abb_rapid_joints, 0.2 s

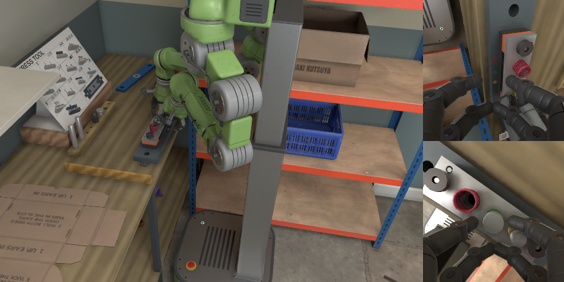R joints -22 -55 64 98 44 -122 118, 320 -94 101, 12 8 -99, 59 -81 1, 33, tips 18 -25 147, 18 24 146, -18 6 146, -18 -5 146. L joints -51 -68 56 118 151 93 18, 251 -10 149, 31 -37 -88, 94 -3 34, 26, tips 18 21 147, 18 -21 147, -18 -6 146, -18 5 146. Torso joints 767. Base. Camera -97 1131 985, 13 -78 -62, -98 -19 3
T_ROB_R: MoveAbsJ [-22.0,-55.4,64.0,98.1,43.6,-122.0,118.0], vmax, fine, tool0;
T_ROB_R: g_MoveTo 33.0;
T_ROB_R: Set_thumb [18.4,-24.6,146.7];
T_ROB_R: Set_index [18.4,24.4,146.4];
T_ROB_R: Set_middle [-18.4,6.0,145.7];
T_ROB_R: Set_ring [-18.4,-4.8,145.7];
T_ROB_L: MoveAbsJ [-51.2,-67.6,56.0,118.3,151.5,93.2,17.6], vmax, fine, tool0;
T_ROB_L: g_MoveTo 26.4;
T_ROB_L: Set_thumb [18.4,21.4,146.7];
T_ROB_L: Set_index [18.4,-20.9,147.0];
T_ROB_L: Set_middle [-18.4,-6.1,145.6];
T_ROB_L: Set_ring [-18.4,5.3,145.8];
Set_torso [767.0];
Set_base [0.0,0.0,0.0];

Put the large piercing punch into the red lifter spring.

T_ROB_R: MoveAbsJ [-22.0,-56.0,65.4,98.6,44.8,-124.2,119.3], vmax, fine, tool0;
T_ROB_R: g_MoveTo 33.2;
T_ROB_R: Set_thumb [18.4,-24.3,146.6];
T_ROB_R: Set_index [18.4,24.3,146.0];
T_ROB_R: Set_middle [-18.4,-8.1,138.5];
T_ROB_R: Set_ring [-18.4,9.2,138.6];
T_ROB_L: MoveAbsJ [-51.2,-67.7,56.1,118.4,151.4,93.5,17.5], vmax, fine, tool0;
T_ROB_L: Set_thumb [18.4,21.6,146.9];
T_ROB_L: Set_index [18.4,-20.7,146.9];
T_ROB_L: Set_middle [-18.4,4.8,140.5];
T_ROB_L: Set_ring [-18.4,-5.7,140.6];
Set_torso [765.8];
